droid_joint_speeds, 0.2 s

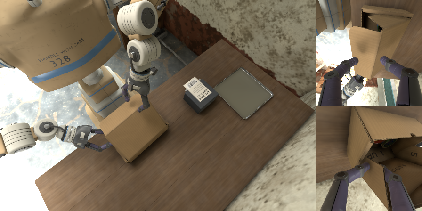R joints 74 48 -81 125 -39 -33 41, 451 -100 923, 57 57 -60, -38 82 42, 0, tips 0 -6 145, 0 8 147. L joints 123 17 -103 91 -61 33 6, 419 55 1035, 3 -37 -93, 98 18 -4, 46, tips 0 32 146, 0 -31 147. Torso joints 451. Base. Camera 661 -1 1585, -30 21 -93, 63 77 -3

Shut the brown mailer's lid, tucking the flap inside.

[0.01, -0.01, 0.00, 0.01, -0.02, -0.01, 0.02, 1.00, 0.000, 0.000, 0.000, 0.000, 0.000, 0.000, 0.16, -0.94, -0.42, -0.67, 0.01, 0.23, -0.42, 0.63, 0.000, 0.000, 0.000, 0.000, 0.000, 0.000, -0.002, 0.000, 0.001, 0.00]
